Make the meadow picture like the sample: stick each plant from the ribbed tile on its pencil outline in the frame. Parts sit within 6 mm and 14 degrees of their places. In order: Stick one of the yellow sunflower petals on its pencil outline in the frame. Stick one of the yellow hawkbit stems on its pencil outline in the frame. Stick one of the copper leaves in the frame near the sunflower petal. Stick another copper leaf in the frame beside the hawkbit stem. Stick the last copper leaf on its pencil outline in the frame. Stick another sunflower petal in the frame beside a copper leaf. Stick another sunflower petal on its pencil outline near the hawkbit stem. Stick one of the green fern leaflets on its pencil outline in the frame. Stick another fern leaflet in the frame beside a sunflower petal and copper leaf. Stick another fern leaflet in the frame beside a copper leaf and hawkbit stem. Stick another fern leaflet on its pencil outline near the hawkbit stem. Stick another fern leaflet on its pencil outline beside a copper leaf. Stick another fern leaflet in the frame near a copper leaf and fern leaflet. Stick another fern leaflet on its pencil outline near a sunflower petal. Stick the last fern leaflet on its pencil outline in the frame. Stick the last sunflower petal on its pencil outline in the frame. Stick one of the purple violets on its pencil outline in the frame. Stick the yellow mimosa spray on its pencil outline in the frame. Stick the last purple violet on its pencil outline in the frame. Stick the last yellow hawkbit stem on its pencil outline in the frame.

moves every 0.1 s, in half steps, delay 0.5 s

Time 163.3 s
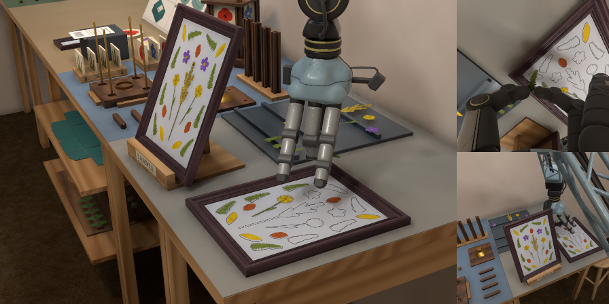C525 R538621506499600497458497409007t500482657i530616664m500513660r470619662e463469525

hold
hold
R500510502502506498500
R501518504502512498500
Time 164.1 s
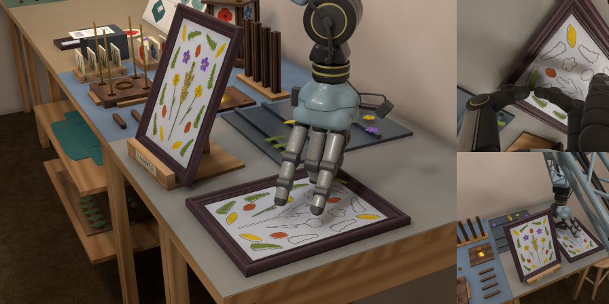C525 R539628502499600498450498413007t500482658i530616664m500512660r470617663e466472524

hold
hold
R500500498i500503497m500499500
R500502498t500498500m500503500r500503498
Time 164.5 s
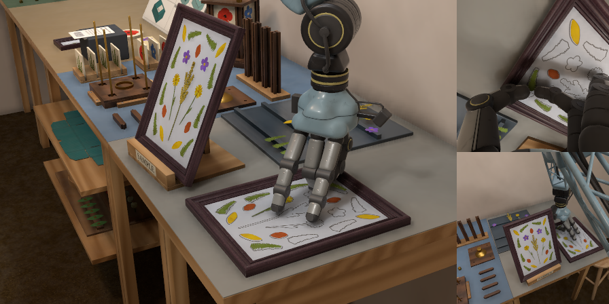C525 R540631502500600499446499416007t500482658i530616664m500512660r470617663e467474524

Rt500496500i500508493m500507500r500506495
Rt500495500m500508500r500506495
Ri500509492
hold
Ri500503497
Rt500498501i500503497
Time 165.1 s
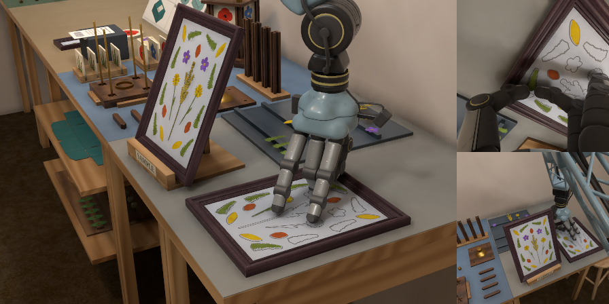C525 R540631502500600499446499416008t500482658i530615665m500514660r470619661e467474524

hold
R500498500i500503497
Ri500503497
R500496500i500503497
